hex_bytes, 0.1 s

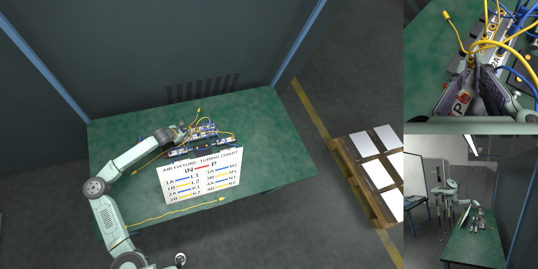R -7 1118 549, 48 72 50, 71 2 -71, 12. Base. Camera 1189, 7 90 43, 100 -8 0

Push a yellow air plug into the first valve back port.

8008008007F880C801CCD800800800
